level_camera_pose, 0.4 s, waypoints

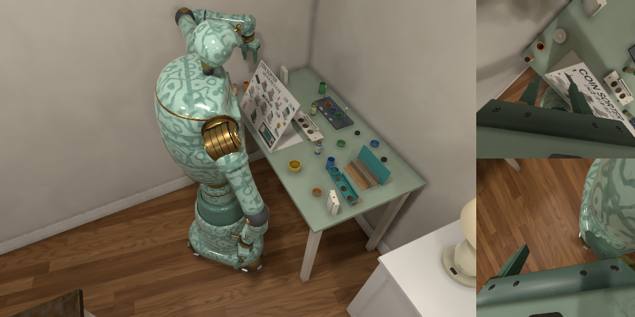R -124 1447 589, -39 91 -13, 2 14 99, 110. L -10 908 1446, 4 99 11, 84 3 -54, 53. Base. Camera 1956, -6 77 64, 100 8 0
R469862397461591487502514599110 L497727611504599511584503446053 B500500500

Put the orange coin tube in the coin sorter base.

L489743629504599514593501464053
